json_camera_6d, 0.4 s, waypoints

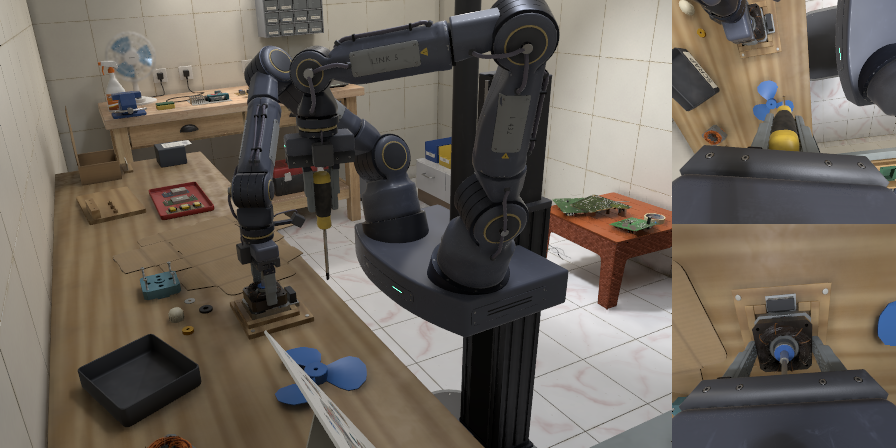R -151 140 1204, 6 92 38, 43 32 -84, 77. L -23 -36 979, 5 92 38, 98 -12 16, 29. Base. Camera 640, -5 -92 -38
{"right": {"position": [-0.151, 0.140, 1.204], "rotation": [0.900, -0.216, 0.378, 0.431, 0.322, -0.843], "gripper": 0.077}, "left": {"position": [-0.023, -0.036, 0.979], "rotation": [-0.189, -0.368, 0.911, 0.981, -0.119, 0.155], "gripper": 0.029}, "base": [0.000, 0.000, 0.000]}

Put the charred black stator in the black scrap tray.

{"right": {"position": [-0.161, 0.017, 1.163], "rotation": [0.900, -0.214, 0.379, 0.431, 0.321, -0.843], "gripper": 0.067}, "left": {"position": [-0.022, -0.037, 0.979], "rotation": [-0.189, -0.366, 0.911, 0.981, -0.118, 0.155], "gripper": 0.000}, "base": [0.000, 0.000, 0.000]}
